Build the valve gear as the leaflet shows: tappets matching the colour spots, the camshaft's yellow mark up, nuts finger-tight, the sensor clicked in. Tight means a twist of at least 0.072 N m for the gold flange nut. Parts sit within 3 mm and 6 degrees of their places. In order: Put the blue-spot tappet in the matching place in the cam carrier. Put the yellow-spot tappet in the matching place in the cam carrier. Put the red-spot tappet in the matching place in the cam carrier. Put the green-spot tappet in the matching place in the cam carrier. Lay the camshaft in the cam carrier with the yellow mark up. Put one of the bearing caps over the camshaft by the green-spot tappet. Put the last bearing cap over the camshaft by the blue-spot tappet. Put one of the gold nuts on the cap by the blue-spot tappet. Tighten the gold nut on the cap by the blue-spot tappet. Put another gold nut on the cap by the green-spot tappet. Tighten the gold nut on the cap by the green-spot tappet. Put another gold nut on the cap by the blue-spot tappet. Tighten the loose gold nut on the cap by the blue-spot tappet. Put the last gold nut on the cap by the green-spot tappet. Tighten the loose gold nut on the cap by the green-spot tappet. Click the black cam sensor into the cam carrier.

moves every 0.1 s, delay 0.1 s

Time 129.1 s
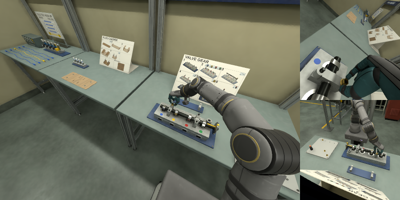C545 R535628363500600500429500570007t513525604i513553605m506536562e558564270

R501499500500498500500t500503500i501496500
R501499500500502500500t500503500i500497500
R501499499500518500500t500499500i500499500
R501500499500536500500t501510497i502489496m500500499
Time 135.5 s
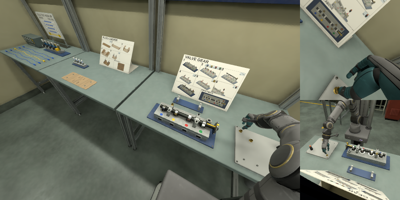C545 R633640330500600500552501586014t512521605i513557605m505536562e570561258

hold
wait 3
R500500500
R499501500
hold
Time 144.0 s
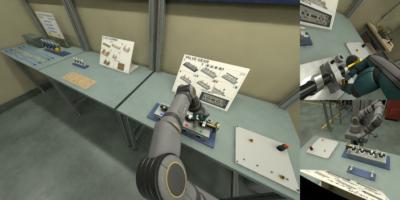C545 R562626331500600500598500482002t511529604i514550605m505538553e504576262

R501500501500446500500t501498500i500502500
R502499500500432500500t501498500i500502500
R501499499500427500500t501495500i500505500m500500502
R501499499500425500500t501495500i499504500m500499504
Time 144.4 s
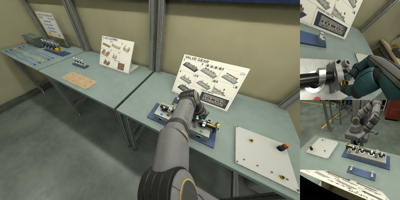C545 R563626332500600500596500527006t512526604i514552605m505538553e508568250

R500501500500426500500m500500505
R501504500500431500500t500499500m500500505
R501505501500436500500m500500502
R502504500500439500500t500501500m500500502
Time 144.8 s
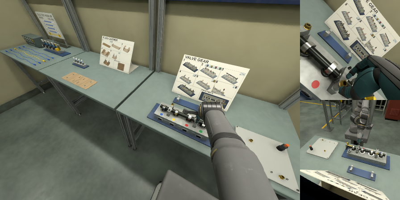C545 R562625332500600500546500589012t512522604i513556605m505537558e531554236

R502502501500437500500m500500502
R502500501501433500500
R501498502501429501500m500500502
R501497502501426501500m500500502
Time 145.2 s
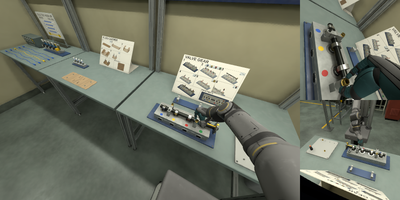C545 R562627331500600498488502599012t512522604i513556605m505537560e546552238

R501497501501425502500
R502498500501431502500t500504500i500495500
R502499499501449501500t500505500
R502500499500469501500i500494500
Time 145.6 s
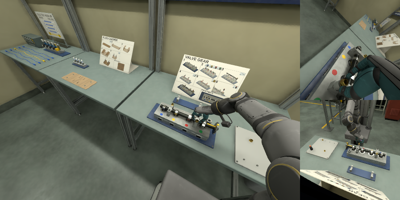C545 R562627332501600499420501560011t512523604i513556605m505537562e559556252

Rt500504500i500494500
R501500500500495500500t500504500i500499500
R501499500t500502500
Rt500504499i501492498
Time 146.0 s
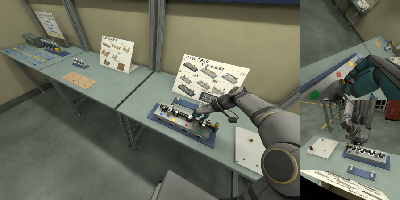C545 R562627332500600500404500527004t512528605i513551606m505537562e563558257

Rt501508497i502487496m500500498
Rt501507498i502489497m500500497
Rt501507498
R501500500500509500500m500500497
R501500500500530500500
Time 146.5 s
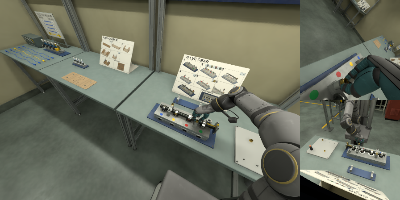C545 R562627332500600500404500527003t512528604i513550606m505537560e563558257

R501500500500551500500m500500497
R501499499500566500500t501506498i501492497
R501499499500572500500t502507498i501491497m500500497
R500500498500573500500t503509497i501491497
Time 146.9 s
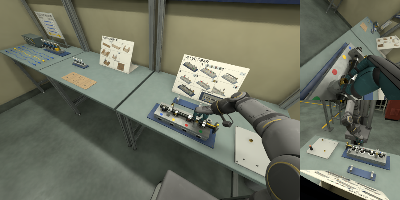C545 R562627332500600500424501565002t511528604i514549606m505537557e556555249

R500500498500572500500t504511496i502490496m500500498
R500499499501568500500t504512496i502488496m500500498e463500472
R499499500501564500500t505512496i502486495e458503485
R499499500501563499500
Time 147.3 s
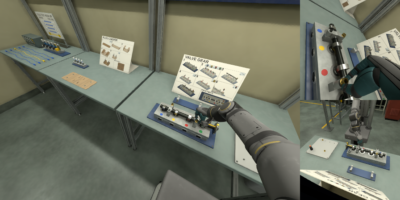C545 R563627331500600498493502600001t511529604i514549605m506537554e544552236

R498499501501564499500e439513510
R499499501500567499500m500501499
R499499502500571498500
R499500502500574498500e429543548
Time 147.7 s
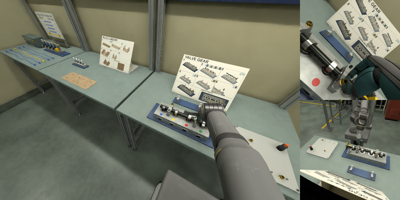C545 R562626331499600500559501581002t510529604i513549606m506538553e527555237

R499501502500575498500
R499502502500570499500
R499502503500561500500t507513496i502488495
R499501503500540500500t504506498i501494498
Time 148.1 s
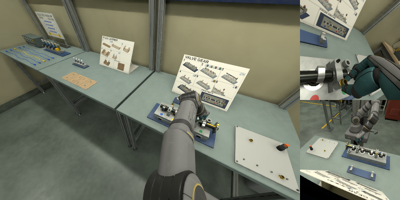C545 R563626331500600500599500513002t509529604i513548605m506538552e508569253

R500501503499514500500t501500500i500499500
R500500503499484500500t501499500i500501500
R501500502500457501500t501498500i500501500
R501499501500438501500t502498500i500501499
